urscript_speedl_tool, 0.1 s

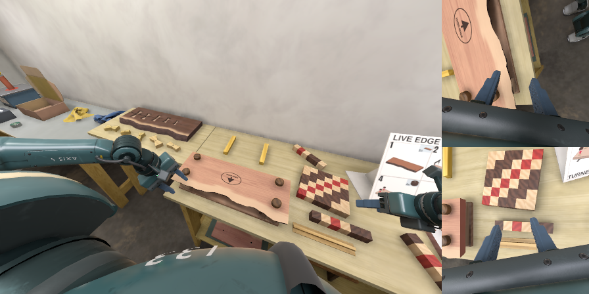R 436 410 207, -4 87 49, 97 14 -18, 50. L -151 440 304, 41 90 14, -70 40 -59, 50. Base. Camera 577, 0 66 75, 100 0 0

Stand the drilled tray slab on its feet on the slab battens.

speedl(in_tool([-0.006, 0.146, -0.024, 0.07, 0.41, -0.72]), a=5) # right
rq_move(140) # right
speedl(in_tool([0.000, 0.000, 0.000, 0.02, 0.00, -0.03]), a=5) # left
rq_move(138) # left
set_base([0.000, 0.000, 0.00])
